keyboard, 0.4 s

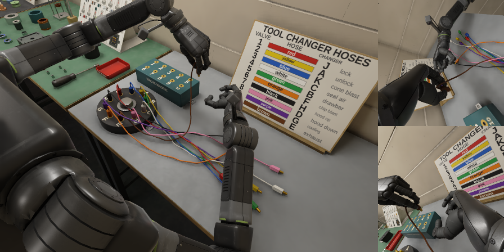R 84 488 606, -63 25 73, 74 -8 67, 22, tips 17 21 106, 17 72 108, 7 44 74, -10 40 66, -21 39 60. L 32 431 669, 24 94 24, -71 0 70, 8, tips 15 -33 124, 24 -56 126, 6 -57 125, -10 -43 56, -22 -42 51. Base. Camera 645, 0 73 68, 100 0 0

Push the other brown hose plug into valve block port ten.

R> d15 f6 s14 k2 q11 l13 L> a19 f8 w27 q15 x8 middle 0 1 -1
